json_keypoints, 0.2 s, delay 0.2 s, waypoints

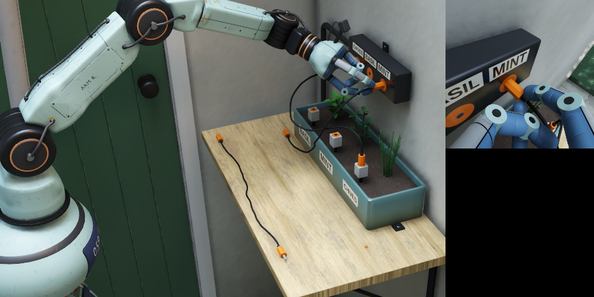R 756 98 280, 74 -56 -39, -67 -67 -31, 21, tips 0 28 102, 12 7 146, -12 7 147. Camera 402 -1213 985, 0 84 -54, 99 -6 -8
{"arm": {"points": [667.7, 165.3, 326.0, 769.8, 112.3, 286.1, 742.0, 84.5, 273.2], "thumb": [0.0, 28.4, 101.7], "index": [11.9, 7.1, 146.3], "middle": [-11.9, 7.2, 146.6]}}

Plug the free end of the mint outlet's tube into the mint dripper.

{"arm": {"points": [659.7, 169.6, 333.8, 761.6, 116.3, 293.8, 734.3, 89.1, 281.2], "thumb": [0.0, 27.5, 100.2], "index": [12.1, 7.3, 146.5], "middle": [-12.2, 7.4, 146.6]}}
